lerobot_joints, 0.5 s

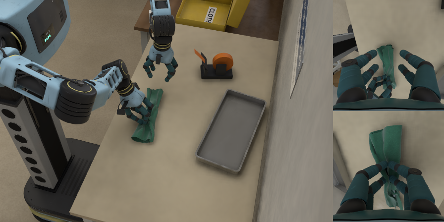R joints 86 17 -121 110 -132 69 112, 421 -32 33, 42 -2 -91, -91 4 -42, 0, tips 19 -8 131, 19 7 130, -19 8 131, -19 -7 131. L joints 83 39 -97 104 -95 81 66, 434 125 109, -7 0 -100, 100 1 -7, 46, tips 19 31 131, 19 -31 131, -19 -31 131, -19 31 131. Torso joints 809. Base. Camera 750 -859 1145, -18 61 -77, 96 28 0
{"right_j1.pos": 86.2, "right_j2.pos": 17.1, "right_j3.pos": -120.8, "right_j4.pos": 110.3, "right_j5.pos": -132.1, "right_j6.pos": 68.9, "right_j7.pos": 111.9, "right_grip.pos": 0, "right_thumb_x.pos": 18.9, "right_thumb_y.pos": -8.3, "right_thumb_z.pos": 130.8, "right_index_x.pos": 18.6, "right_index_y.pos": 6.7, "right_index_z.pos": 130.5, "right_middle_x.pos": -18.6, "right_middle_y.pos": 8.1, "right_middle_z.pos": 131.1, "right_ring_x.pos": -18.6, "right_ring_y.pos": -7.5, "right_ring_z.pos": 131.0, "left_j1.pos": 83.3, "left_j2.pos": 39.0, "left_j3.pos": -97.5, "left_j4.pos": 104.2, "left_j5.pos": -94.7, "left_j6.pos": 81.4, "left_j7.pos": 66.4, "left_grip.pos": 41, "left_thumb_x.pos": 18.8, "left_thumb_y.pos": 31.1, "left_thumb_z.pos": 131.4, "left_index_x.pos": 18.6, "left_index_y.pos": -31.4, "left_index_z.pos": 131.0, "left_middle_x.pos": -18.6, "left_middle_y.pos": -31.0, "left_middle_z.pos": 131.1, "left_ring_x.pos": -18.6, "left_ring_y.pos": 31.1, "left_ring_z.pos": 130.9, "t1.pos": 809.1, "forward.pos": 0.0, "left.pos": 0.0, "turn_left.pos": 0.0}

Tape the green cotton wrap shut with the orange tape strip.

{"right_j1.pos": 86.2, "right_j2.pos": 17.0, "right_j3.pos": -120.9, "right_j4.pos": 110.3, "right_j5.pos": -132.1, "right_j6.pos": 68.9, "right_j7.pos": 111.9, "right_grip.pos": 0, "right_thumb_x.pos": 19.0, "right_thumb_y.pos": 3.9, "right_thumb_z.pos": 124.7, "right_index_x.pos": 18.6, "right_index_y.pos": -11.4, "right_index_z.pos": 121.3, "right_middle_x.pos": -18.6, "right_middle_y.pos": -11.1, "right_middle_z.pos": 120.7, "right_ring_x.pos": -18.6, "right_ring_y.pos": 11.8, "right_ring_z.pos": 120.6, "left_j1.pos": 87.2, "left_j2.pos": 49.2, "left_j3.pos": -94.5, "left_j4.pos": 95.7, "left_j5.pos": -91.4, "left_j6.pos": 84.5, "left_j7.pos": 57.9, "left_grip.pos": 12, "left_thumb_x.pos": 18.8, "left_thumb_y.pos": 13.4, "left_thumb_z.pos": 129.0, "left_index_x.pos": 18.6, "left_index_y.pos": -10.7, "left_index_z.pos": 127.5, "left_middle_x.pos": -18.6, "left_middle_y.pos": -10.3, "left_middle_z.pos": 127.7, "left_ring_x.pos": -18.6, "left_ring_y.pos": 11.4, "left_ring_z.pos": 127.4, "t1.pos": 809.4, "forward.pos": 0.0, "left.pos": -0.1, "turn_left.pos": 0.0}
